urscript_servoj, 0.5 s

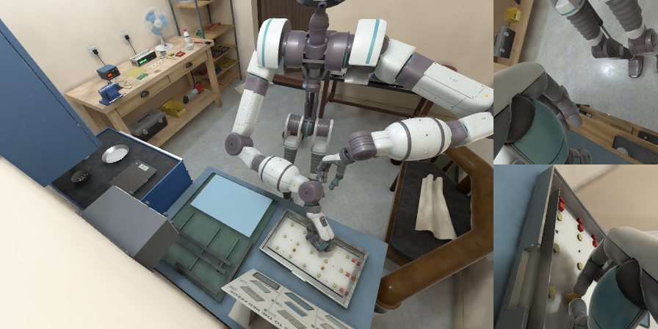R joints 45 14 -71 94 4 -60 14, 624 177 18, 42 -20 -89, 57 82 8, 0, tips 24 44 133, 27 70 136, 9 55 81. L joints 66 69 -82 137 81 -60 -79, 384 172 174, 43 -5 -90, 66 69 28, 33, tips 21 -32 153, 30 -85 155, 6 -85 154. Torso joints 565. Base. Camera 1038 142 992, -59 -33 -74, -38 92 -10
servoj([0.7907, 0.2383, -1.2408, 1.6422, 0.0639, -1.0497, 0.2516]) # right
rq_move(255) # right
set_thumb([0.024, 0.044, 0.133]) # right
set_index([0.027, 0.070, 0.136]) # right
set_middle([0.009, 0.055, 0.081]) # right
servoj([1.1595, 1.1965, -1.4263, 2.3879, 1.4210, -1.0509, -1.3811]) # left
rq_move(185) # left
set_thumb([0.021, -0.032, 0.153]) # left
set_index([0.030, -0.085, 0.155]) # left
set_middle([0.006, -0.085, 0.154]) # left
set_torso([0.565])
set_base([0.000, 0.000, 0.0000])

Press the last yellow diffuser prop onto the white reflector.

servoj([0.7811, 0.2318, -1.2433, 1.6137, 0.0505, -1.0238, 0.2543]) # right
set_thumb([0.025, 0.053, 0.129]) # right
set_index([0.029, 0.060, 0.130]) # right
set_middle([0.009, 0.056, 0.079]) # right
servoj([1.1606, 1.1974, -1.4251, 2.3849, 1.4250, -1.0504, -1.3859]) # left
set_thumb([0.022, -0.032, 0.153]) # left
set_index([0.030, -0.084, 0.154]) # left
set_middle([0.006, -0.084, 0.154]) # left
set_base([0.000, 0.000, 0.0001])
